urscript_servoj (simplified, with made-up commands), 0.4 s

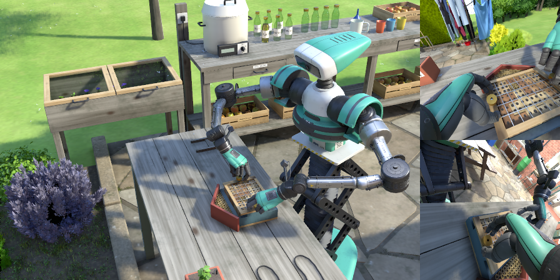R joints 79 46 -82 98 113 -72 -70, 423 -90 104, 0 0 -100, -41 91 0, 34, tips 15 22 125, 24 71 125, 6 71 125, -10 40 66, -22 39 59. L joints 66 65 -80 114 70 -30 43, 481 106 97, -7 -50 -86, -95 29 -8, 52, tips 15 -13 124, 24 -80 126, 7 -80 125, -10 -40 66, -21 -39 59. Torso joints 279. Base. Camera 1414 1174 1263, -48 -71 -52, -82 57 -4
right: servoj([1.3772, 0.8092, -1.4396, 1.7017, 1.9662, -1.2620, -1.2174])
right: rq_move(166)
right: set_thumb([0.015, 0.022, 0.125])
right: set_index([0.024, 0.071, 0.125])
right: set_middle([0.006, 0.071, 0.125])
right: set_ring([-0.010, 0.040, 0.066])
right: set_little([-0.022, 0.039, 0.059])
left: servoj([1.1581, 1.1291, -1.3895, 1.9881, 1.2261, -0.5289, 0.7546])
left: rq_move(117)
left: set_thumb([0.015, -0.013, 0.124])
left: set_index([0.024, -0.080, 0.126])
left: set_middle([0.007, -0.080, 0.125])
left: set_ring([-0.010, -0.040, 0.066])
left: set_little([-0.021, -0.039, 0.059])
set_torso([0.279])
set_base([0.000, 0.000, 0.0000])

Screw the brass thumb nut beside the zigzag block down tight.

right: servoj([1.4492, 0.5490, -1.5020, 1.4221, 2.0178, -1.6934, -1.8410])
right: set_index([0.024, 0.070, 0.126])
right: set_middle([0.006, 0.070, 0.126])
right: set_little([-0.021, 0.040, 0.059])
left: servoj([1.1449, 1.1267, -1.3959, 1.9836, 1.2017, -0.5106, 0.7603])
left: rq_move(110)
left: set_thumb([0.008, -0.011, 0.124])
